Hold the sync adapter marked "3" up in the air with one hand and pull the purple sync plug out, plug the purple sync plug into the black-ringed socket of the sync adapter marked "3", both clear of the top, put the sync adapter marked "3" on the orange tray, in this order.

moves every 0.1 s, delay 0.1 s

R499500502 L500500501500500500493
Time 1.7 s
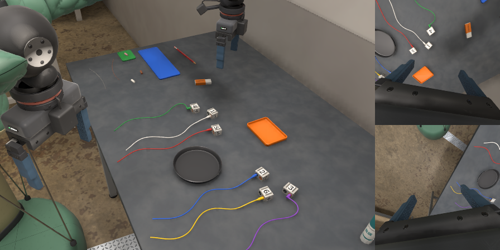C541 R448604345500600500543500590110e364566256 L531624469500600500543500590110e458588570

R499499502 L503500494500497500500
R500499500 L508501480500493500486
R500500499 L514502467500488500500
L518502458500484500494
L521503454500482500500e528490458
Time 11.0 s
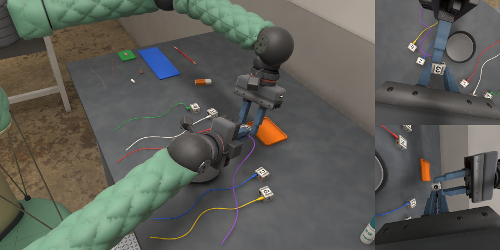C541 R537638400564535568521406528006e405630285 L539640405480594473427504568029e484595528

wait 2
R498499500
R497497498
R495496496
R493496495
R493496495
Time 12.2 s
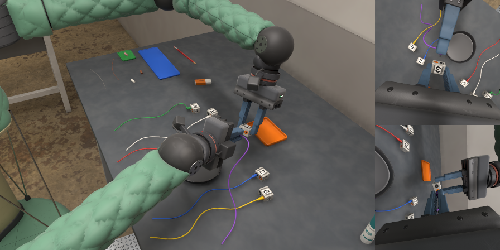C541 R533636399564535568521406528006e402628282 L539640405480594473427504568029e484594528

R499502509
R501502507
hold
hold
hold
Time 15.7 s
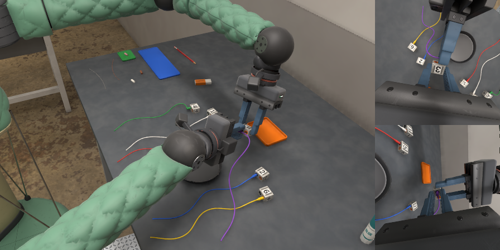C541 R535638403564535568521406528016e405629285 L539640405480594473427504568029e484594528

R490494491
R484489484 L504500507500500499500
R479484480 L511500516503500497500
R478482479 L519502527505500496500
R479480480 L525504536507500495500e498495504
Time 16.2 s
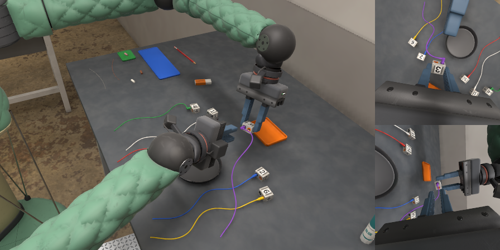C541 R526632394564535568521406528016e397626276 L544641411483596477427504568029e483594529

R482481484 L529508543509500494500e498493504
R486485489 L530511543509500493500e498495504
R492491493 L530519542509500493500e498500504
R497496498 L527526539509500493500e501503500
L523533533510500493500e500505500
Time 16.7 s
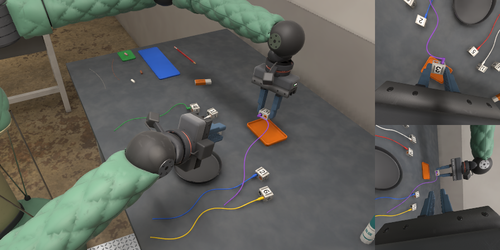C541 R520625387564535568521406528016e391623270 L560649433494600493427501569029e481593534

L517538525508500494500e502508497
L510537516506500495500
R499500502 L504529507
Re498498498 L501517503
L500508502
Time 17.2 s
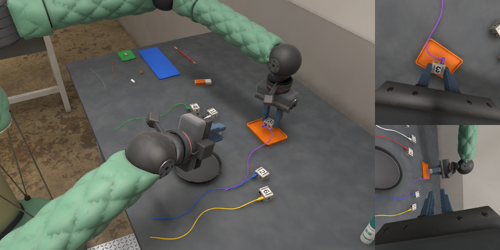C541 R520625387564535568521406528016e391623270 L565665440501600502427500569029e481598534

L499502501
hold
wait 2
L500500501
L500502501
L499504502
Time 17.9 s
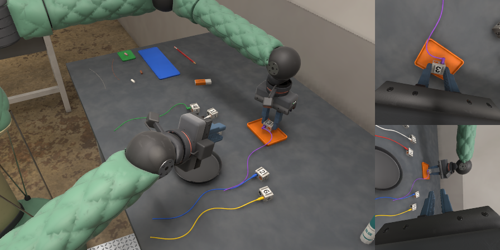C541 R520625387564535568521406528016e391622270 L565666440501600501427500569029e481598534

L499504502
L499504502
L499504501
L499505501
L499505501
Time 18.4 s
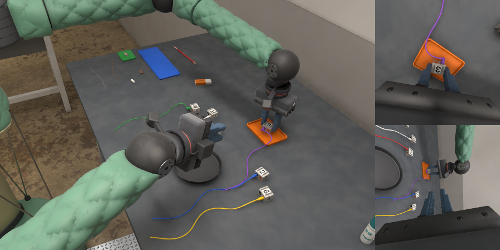C541 R520625387564535568521406528016e391622270 L565668440501600502427500569029e481599534

L500505501
L500504501
L499504501500500501500
L499500501500500500500
hold
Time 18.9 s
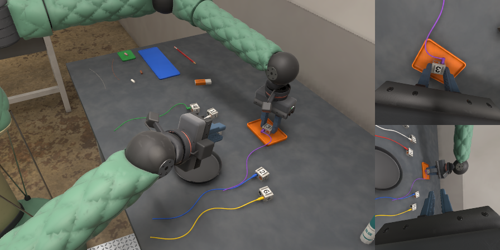C541 R520625387564535568521406528016e391622270 L565670440501600501427499569029e481600534

hold
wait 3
L500500502499500500510
hold
hold
hold
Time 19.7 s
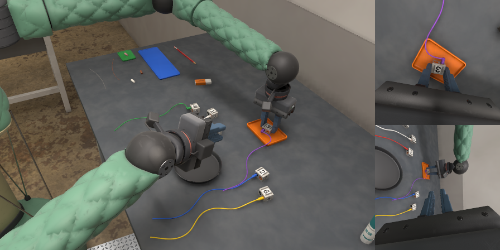C541 R520625387564535568521406528016e391622270 L565670440501600501427500569039e481600534

L499496501
L499487501
L500477501
L500468501
L500462501500500500511e501483496
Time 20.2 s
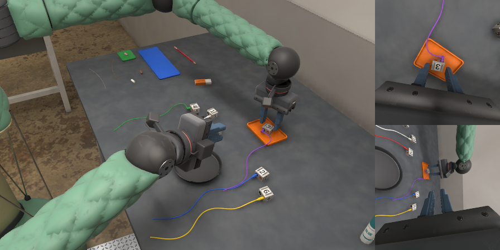C541 R520625387564535568521406528016e391622270 L565663440501600501427500569039e481597535

L499462501
L499466501500500500521
L499475501
L500483501
L500493502
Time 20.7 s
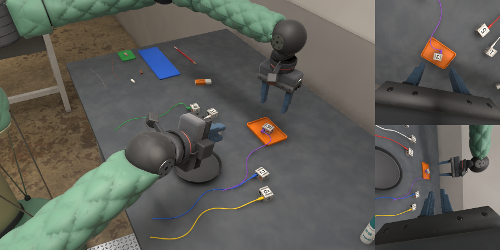C541 R520625387564535568521406528016e391622270 L565646440501600501427500569060e480591535

hold
hold
hold
hold
hold
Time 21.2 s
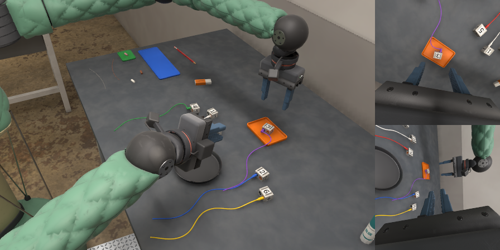C541 R520625387564535568521406528016e391622270 L565645440501600501427500569060e480591535

hold
hold
hold
hold
hold
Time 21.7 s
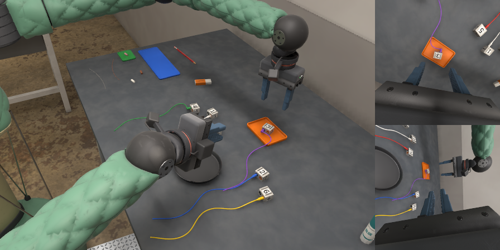C541 R520625387564535568521406528016e391622270 L565645440501600501427500569060e480591535

done
